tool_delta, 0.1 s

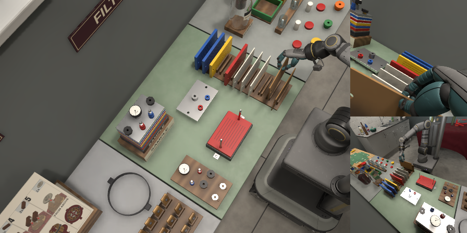R 318 1255 717, -31 92 -23, -82 -14 55, 0, tips 14 38 102, 17 49 105, 3 49 105. Base. Camera 2215, -8 92 39, 100 8 0

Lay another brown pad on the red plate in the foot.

R533513459505489487501t501513495i500493497m500496498 B500500500
